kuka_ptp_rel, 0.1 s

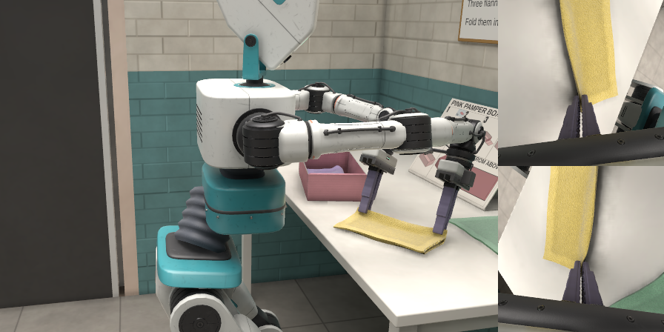R joints 93 5 -105 45 103 -106 -88, 519 -142 30, -33 -25 -91, 72 55 -41, 4. L joints 90 26 -94 93 114 -80 11, 388 26 30, -34 -26 -91, -72 -55 42, 5. Torso joints 266. Base. Camera -167 -1275 536, 17 95 -27, 99 -17 1

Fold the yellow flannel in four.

R: PTP_REL {A1 0.03, A2 -0.32, A3 0.06, A4 -0.52, A5 -0.01, A6 -0.16, A7 -0.19}
R: GRIP(28.1)
L: PTP_REL {A1 0.06, A2 -0.14, A3 0.11, A4 -0.46, A5 0.10, A6 -0.27, A7 -0.23}
L: GRIP(28.1)
